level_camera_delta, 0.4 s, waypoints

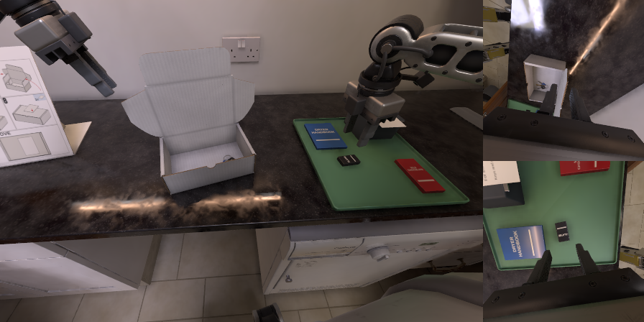R 292 284 369, 14 99 3, 20 0 -98, 47. L -285 163 379, 31 95 10, -31 0 95, 25. Base. Head -15 46. Camera 394, 0 72 70, 100 0 0

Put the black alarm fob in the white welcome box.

R519592504499502500500 L500500500 B500500500 E501500
